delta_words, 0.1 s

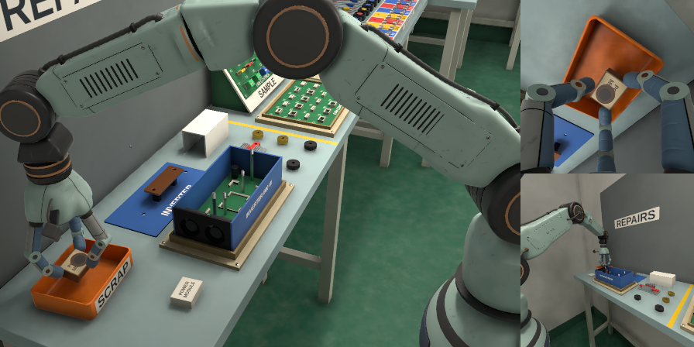R -276 558 625, 6 100 -2, -96 6 28, 43, tips 0 -25 145, 29 14 146, -28 13 146. Base. Camera 613, 0 54 84, 100 0 0

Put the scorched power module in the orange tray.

R right 1 down 20 near 1 close 15t500500500i492498498m508499498 B500500500
